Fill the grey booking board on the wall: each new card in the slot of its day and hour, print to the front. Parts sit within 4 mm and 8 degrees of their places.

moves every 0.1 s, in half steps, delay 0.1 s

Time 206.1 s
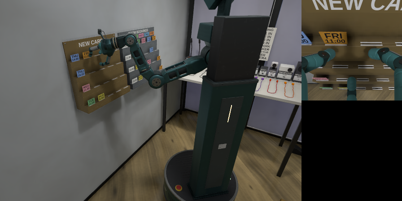C528 R424570511433558546573541556068t500458652i537521653m464521652e511600497

R461504499
R468506511
R477504514
R484504512
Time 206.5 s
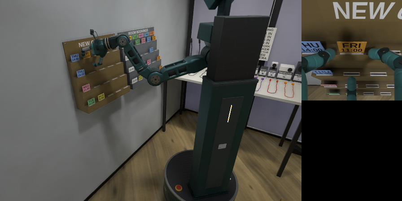C528 R416570509432558546573541556068t500458652i537521653m464521652e509595496

hold
R497500503
hold
hold
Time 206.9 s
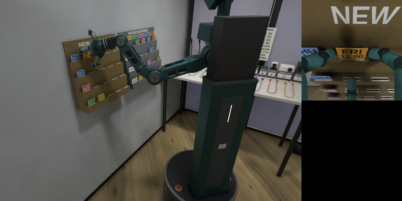C528 R413571511432558546572541556068t500458652i537521653m464521652e509595497

R500500500
hold
Rt500502500i497498500m502499500
Rt500504500i495497500m504497500
Rt500504500
Rt500504500i495497500m504497500
Rt500500501i499499500m501499500
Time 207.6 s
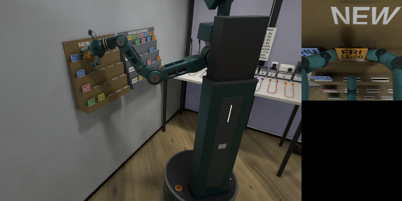C528 R413571511432558546572541556059t500461652i533519653m467519652e509595497

Rt500502500i497498499m503498499
R500498500
R500492500t500503499i496498499m503498499
R500484500
